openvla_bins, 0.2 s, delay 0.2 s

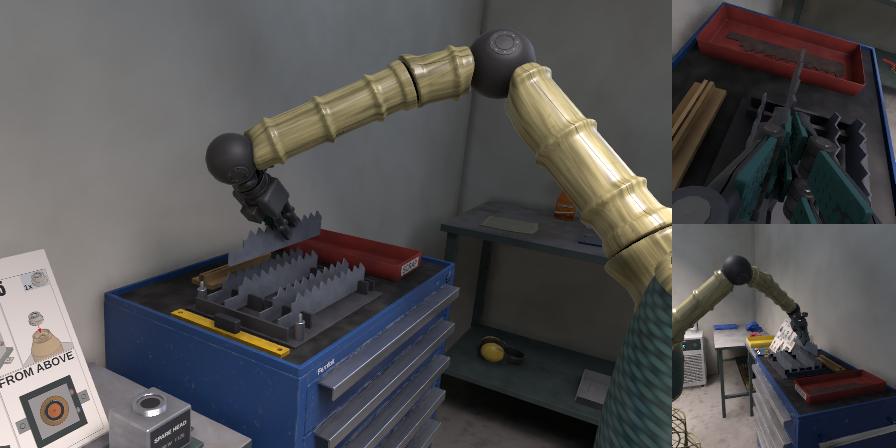R -100 2 1138, 33 48 81, 85 22 -47, 3. Base. Camera 1398, 7 -97 -25

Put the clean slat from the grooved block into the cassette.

131 146 128 128 128 128 0 128 128 128
